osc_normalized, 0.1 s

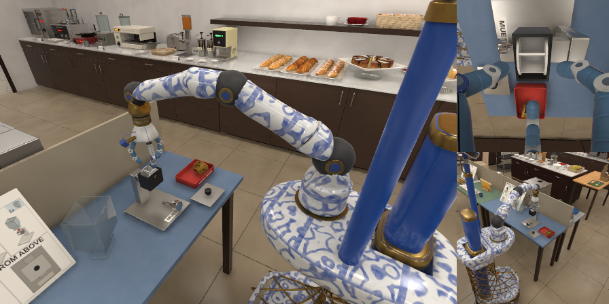R 640 185 239, -3 0 -100, 92 -39 -2, 62, tips 0 -39 146, 34 20 146, -33 19 147. Base. Camera -39 641 761, 49 -69 -54, -81 -58 0

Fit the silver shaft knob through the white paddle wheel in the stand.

[0.000, 0.001, 0.034, 0.000, 0.000, 0.000, 0.13, 0.000, 0.000, 0.000, 0.000, 0.000, 0.000, 0.000, 0.000, 0.000, 0.000, 0.000, 0.000]
